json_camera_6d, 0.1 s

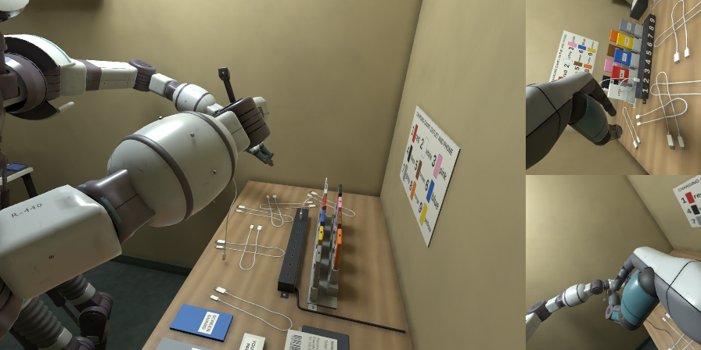R -87 -166 798, -62 -10 78, 78 -25 58, 2, tips 24 41 133, 27 71 136, 9 55 79. L 21 -59 1307, 60 60 52, -50 -22 83, 10, tips 22 -36 153, 23 -80 155, 8 -54 93. Base. Camera 718, 2 -90 -44
{"right": {"position": [-0.087, -0.166, 0.798], "rotation": [-0.140, -0.962, -0.236, 0.775, -0.254, 0.579], "gripper": 0.002, "thumb": [0.024, 0.041, 0.133], "index": [0.027, 0.071, 0.136], "middle": [0.009, 0.055, 0.079]}, "left": {"position": [0.021, -0.059, 1.307], "rotation": [-0.621, 0.765, -0.172, -0.504, -0.221, 0.835], "gripper": 0.010, "thumb": [0.022, -0.036, 0.153], "index": [0.023, -0.080, 0.155], "middle": [0.008, -0.054, 0.093]}, "base": [0.000, 0.000, 0.000]}

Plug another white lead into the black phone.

{"right": {"position": [-0.086, -0.204, 0.780], "rotation": [-0.140, -0.962, -0.236, 0.775, -0.254, 0.579], "gripper": 0.000, "thumb": [0.025, 0.049, 0.130], "index": [0.028, 0.064, 0.132], "middle": [0.009, 0.055, 0.079]}, "left": {"position": [0.020, -0.058, 1.307], "rotation": [-0.621, 0.765, -0.172, -0.504, -0.221, 0.835], "gripper": 0.011, "thumb": [0.021, -0.036, 0.153], "index": [0.023, -0.080, 0.155], "middle": [0.008, -0.055, 0.093]}, "base": [0.000, 0.000, 0.000]}
